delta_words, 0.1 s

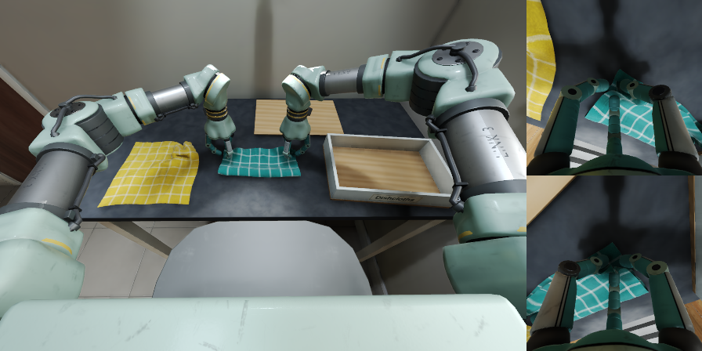R 102 497 455, 3 100 -4, 44 -5 -89, 21, tips 0 -18 147, 16 9 146, -16 9 147. L -137 496 456, -3 100 -4, 43 5 90, 20, tips 0 18 147, 16 -9 147, -16 -9 146. Base. Camera 1280, 0 81 58, 100 0 0

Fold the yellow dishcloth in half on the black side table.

R up 5 open 4t500496500i504502500m497502500 L up 5 open 4t500504500i504498500m497498500 B500500500
